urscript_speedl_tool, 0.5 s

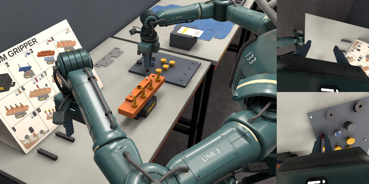R 41 668 1088, 0 100 0, 46 0 89, 11. L -136 527 518, -2 100 -1, -88 -1 48, 76. Base. Camera 699, 0 60 80, 100 0 0

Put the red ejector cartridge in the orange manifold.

speedl(in_tool([-0.031, -0.092, -0.098, 0.00, 0.00, 0.00]), a=5) # right
rq_move(240) # right
speedl(in_tool([0.000, 0.000, 0.000, 0.00, 0.00, 0.00]), a=5) # left
rq_move(79) # left
set_base([0.000, 0.000, 0.000])
